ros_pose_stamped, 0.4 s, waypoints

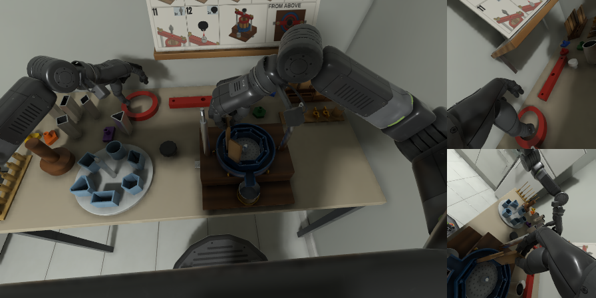R 393 -41 215, 17 3 -98, -1 100 3, 4, tips 15 38 124, 23 56 125, 6 57 125, -10 43 56, -22 42 51. L 588 229 150, 21 -15 -97, -79 56 -26, 70, tips 15 -4 124, 23 -89 125, 6 -89 125, -10 -41 65, -22 -39 59. Base. Head -4 57. Camera 76 -4 623, 51 -4 -86, -8 -100 0
right_pose: {position: {x: 0.3925, y: -0.0408, z: 0.2151}, orientation: {x: -0.003, y: 0.996, z: 0.015, w: 0.086}}
right_gripper: {position: 0.0038}
right_thumb: {thumb_x: 0.0145, thumb_y: 0.0378, thumb_z: 0.1242}
right_index: {index_x: 0.0233, index_y: 0.0564, index_z: 0.1255}
right_middle: {middle_x: 0.0055, middle_y: 0.0569, middle_z: 0.1253}
right_ring: {ring_x: -0.0100, ring_y: 0.0428, ring_z: 0.0559}
right_little: {little_x: -0.0220, little_y: 0.0419, little_z: 0.0506}
left_pose: {position: {x: 0.5884, y: 0.2295, z: 0.1504}, orientation: {x: -0.457, y: 0.880, z: -0.114, w: 0.059}}
left_gripper: {position: 0.0700}
left_thumb: {thumb_x: 0.0150, thumb_y: -0.0041, thumb_z: 0.1244}
left_index: {index_x: 0.0234, index_y: -0.0890, index_z: 0.1253}
left_middle: {middle_x: 0.0062, middle_y: -0.0891, middle_z: 0.1252}
left_ring: {ring_x: -0.0096, ring_y: -0.0405, ring_z: 0.0655}
left_little: {little_x: -0.0217, little_y: -0.0394, little_z: 0.0591}
base: {forward: 0.0000, left: 0.0000, turn_left: 0.000}
head: {pan: -0.076, tilt: 1.001}

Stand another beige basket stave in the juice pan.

right_pose: {position: {x: 0.3922, y: -0.0413, z: 0.2062}, orientation: {x: 0.000, y: 0.996, z: 0.019, w: 0.087}}
right_gripper: {position: 0.0000}
right_thumb: {thumb_x: 0.0168, thumb_y: 0.0552, thumb_z: 0.1179}
right_index: {index_x: 0.0215, index_y: 0.0468, index_z: 0.1217}
right_middle: {middle_x: 0.0053, middle_y: 0.0491, middle_z: 0.1217}
right_ring: {ring_x: -0.0101, ring_y: 0.0430, ring_z: 0.0558}
right_little: {little_x: -0.0213, little_y: 0.0411, little_z: 0.0510}
left_pose: {position: {x: 0.5884, y: 0.2296, z: 0.1504}, orientation: {x: -0.457, y: 0.880, z: -0.114, w: 0.060}}
left_gripper: {position: 0.0698}
left_thumb: {thumb_x: 0.0151, thumb_y: -0.0048, thumb_z: 0.1243}
left_index: {index_x: 0.0234, index_y: -0.0889, index_z: 0.1253}
left_middle: {middle_x: 0.0061, middle_y: -0.0888, middle_z: 0.1252}
left_ring: {ring_x: -0.0096, ring_y: -0.0405, ring_z: 0.0650}
left_little: {little_x: -0.0215, little_y: -0.0394, little_z: 0.0591}
base: {forward: 0.0000, left: -0.0001, turn_left: 0.000}
